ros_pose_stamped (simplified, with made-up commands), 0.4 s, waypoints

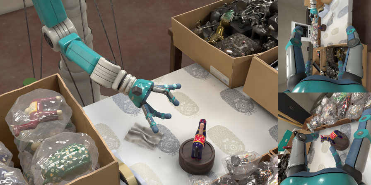R 501 -477 198, 93 -12 -35, -35 3 -94, 45, tips 0 -29 123, 96 0 108, 0 30 123, -96 0 109. L 399 115 338, 16 -88 -44, -91 4 -41, 126, tips 0 73 123, 73 0 123, 0 -73 123, -73 0 123. Camera 656 -1332 1054, -21 71 -67, 97 26 -2
right_pose: {position: {x: 0.5013, y: -0.4770, z: 0.1977}, orientation: {x: -0.545, y: 0.614, z: -0.431, w: 0.375}}
right_gripper: {position: 0.0449}
right_thumb: {thumb_x: 0.0000, thumb_y: -0.0287, thumb_z: 0.1228}
right_index: {index_x: 0.0962, index_y: 0.0000, index_z: 0.1084}
right_middle: {middle_x: 0.0000, middle_y: 0.0296, middle_z: 0.1227}
right_ring: {ring_x: -0.0962, ring_y: 0.0000, ring_z: 0.1087}
left_pose: {position: {x: 0.3987, y: 0.1147, z: 0.3378}, orientation: {x: 0.505, y: -0.682, z: 0.474, w: 0.235}}
left_gripper: {position: 0.1261}
left_thumb: {thumb_x: 0.0000, thumb_y: 0.0727, thumb_z: 0.1231}
left_index: {index_x: 0.0728, index_y: 0.0000, index_z: 0.1231}
left_middle: {middle_x: 0.0000, middle_y: -0.0728, middle_z: 0.1231}
left_ring: {ring_x: -0.0728, ring_y: 0.0000, ring_z: 0.1231}

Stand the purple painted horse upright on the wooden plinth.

right_pose: {position: {x: 0.5029, y: -0.4775, z: 0.1981}, orientation: {x: -0.545, y: 0.613, z: -0.431, w: 0.376}}
right_gripper: {position: 0.0445}
right_thumb: {thumb_x: 0.0000, thumb_y: -0.0282, thumb_z: 0.1224}
right_index: {index_x: 0.0960, index_y: 0.0000, index_z: 0.1084}
right_middle: {middle_x: 0.0000, middle_y: 0.0301, middle_z: 0.1226}
right_ring: {ring_x: -0.0967, ring_y: 0.0000, ring_z: 0.1080}
left_pose: {position: {x: 0.3983, y: 0.1147, z: 0.3379}, orientation: {x: 0.504, y: -0.682, z: 0.475, w: 0.235}}
